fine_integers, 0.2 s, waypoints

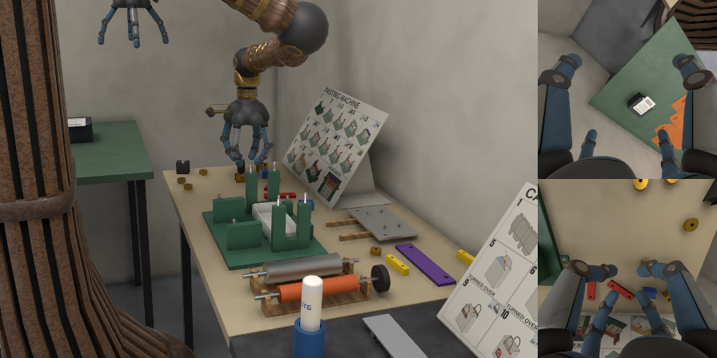R 470 142 93, -1 -1 -100, 69 72 -1, 55, tips 0 -38 179, 37 0 178, 0 37 178, -37 0 179. L 204 661 383, 0 0 -100, 0 -100 0, 195, tips 0 110 179, 110 0 179, 0 -110 179, -110 0 179. Base. Camera 51 -1338 605, 30 89 -35, 95 -31 2
46951,14247,9335,-11669,-29100,160,5496,0,-3751,17902,3700,3,17836,2,3705,17843,-3748,3,17893,20402,66101,38254,31405,-8,-35,19540,0,10968,17887,10971,-2,17885,-3,-10982,17879,-10982,2,17880,0,0,0

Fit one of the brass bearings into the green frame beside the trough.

47151,18768,5527,-13125,-28498,-32,5531,0,-3750,17907,3736,2,17848,2,3646,17844,-3713,3,17827,20409,66136,38204,31400,-14,-19,19540,0,10968,17887,10970,-3,17885,-3,-10983,17879,-10982,2,17880,-17,25,0
